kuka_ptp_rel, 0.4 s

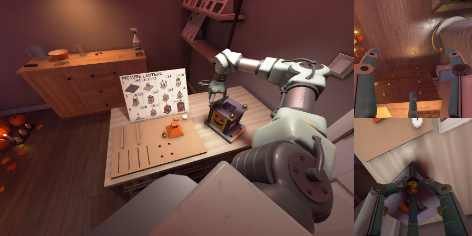R joints 111 84 -117 89 -119 101 -130, 387 -585 183, 0 -1 -100, 24 -97 0, 28, tips 0 -22 146, 19 11 147, -19 11 147. L joints 48 96 -37 116 -123 122 -109, 308 502 277, 0 0 -100, 0 -100 0, 142, tips 0 82 147, 71 -41 147, -71 -41 147. Torso joints 414. Base. Head -40 46. Camera 85 -52 650, 53 -45 -72, -65 -76 0

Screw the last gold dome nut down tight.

R: PTP_REL {A1 5.10, A2 -0.31, A3 -5.76, A4 0.04, A5 1.12, A6 -1.01, A7 -18.16}
R: GRIP(7.8)
R: SET_thumb({thumb_x 0.0, thumb_y 2.7, thumb_z -0.8})
R: SET_index({index_x -2.7, index_y -1.9, index_z -1.6})
R: SET_middle({middle_x 4.4, middle_y -3.1, middle_z -1.2})
L: PTP_REL {A1 0.78, A2 -0.11, A3 -0.58, A4 0.00, A5 -0.25, A6 0.36, A7 -0.17}
